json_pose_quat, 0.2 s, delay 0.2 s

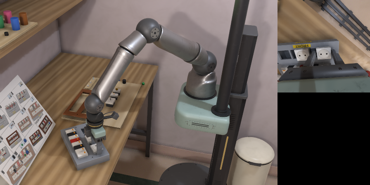R 433 436 49, 1 0 -100, -66 75 0, 55. Base. Camera 23 1431 996, 19 -83 -53, -97 -24 2
{"arm": {"position": [0.433, 0.436, 0.049], "rotation": [0.002, -0.353, 0.936, -0.001], "gripper": 0.055}, "base": [0.000, 0.000, 0.000]}

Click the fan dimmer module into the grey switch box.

{"arm": {"position": [0.438, 0.406, 0.087], "rotation": [0.003, -0.313, 0.950, -0.002]}}
